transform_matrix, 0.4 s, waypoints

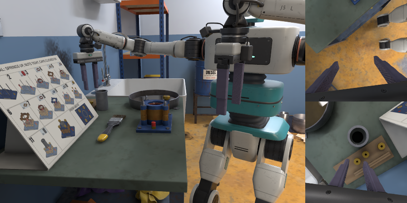R 344 -640 100, -1 1 -100, 98 -20 -1, 42. L 443 66 144, 0 0 -100, -100 1 0, 106. Base. Camera 1064 267 331, -77 -58 -27, -59 80 -2
right matrix: 0.199 0.980 -0.005 0.344 0.980 -0.199 0.015 -0.640 0.013 -0.008 -1.000 0.100; gripper: 0.042
left matrix: -0.005 -1.000 0.001 0.443 -1.000 0.005 -0.002 0.066 0.002 -0.001 -1.000 0.144; gripper: 0.106
base: 0.000 0.000 0.000

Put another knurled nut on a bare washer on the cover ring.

right matrix: 0.166 0.986 -0.002 0.348 0.986 -0.166 0.000 -0.656 0.000 -0.002 -1.000 0.055
left matrix: -0.005 -1.000 0.000 0.443 -1.000 0.005 -0.001 0.066 0.001 0.000 -1.000 0.144
